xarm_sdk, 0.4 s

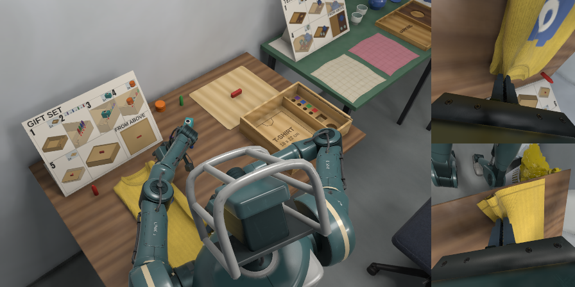R 300 -27 37, -12 49 -86, -21 84 50, 4. L 605 46 35, 20 54 -82, -20 84 51, 3. Base. Camera -240 226 1172, 58 -29 -76, -44 -90 1
right.set_servo_cartesian([300.0, -27.3, 36.6, 149.7, 0.5, -165.9])
right.set_gripper_position(28)
left.set_servo_cartesian([605.1, 45.9, 34.7, 148.0, 15.8, -176.5])
left.set_gripper_position(27)
base.move(0.0, 0.0, 0.0)

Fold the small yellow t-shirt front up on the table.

right.set_servo_cartesian([297.8, -17.9, 57.0, 142.9, 0.7, -166.0])
right.set_gripper_position(27)
left.set_servo_cartesian([603.0, 53.9, 51.7, 146.1, 16.2, -177.1])
left.set_gripper_position(0)
base.move(-0.1, -0.1, 0.0)
